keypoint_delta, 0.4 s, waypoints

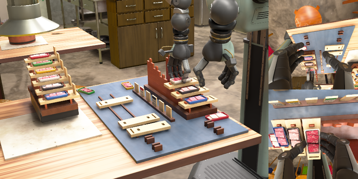R 168 491 1423, -1 100 0, -41 0 91, 36, tips 0 -28 145, 23 26 146, 0 26 146, -23 26 147. L 227 383 1057, -5 97 25, -98 0 -17, 53, tips 0 36 144, 23 -34 146, 0 -34 146, -23 -34 146. Base. Camera 616, -2 35 94, 100 5 0

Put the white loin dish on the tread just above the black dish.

R500504500502500496498500505t500499500i500501500m500501500r500501500 L500500500495500499504500501t500500500i500500500m500500500r500500500 B500500500
